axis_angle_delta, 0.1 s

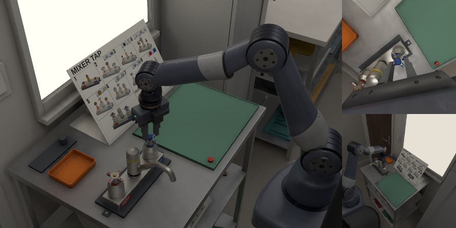R 522 213 990, 1 1 -100, -21 -98 -1, 31. Base. Camera -145 928 1917, 48 -59 -65, -77 -64 1

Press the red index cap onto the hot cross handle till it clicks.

position: -1.8 -1.6 1.3; rotation: -0.03 0.02 1.00 2.5
base: 0.0 0.0 0.0
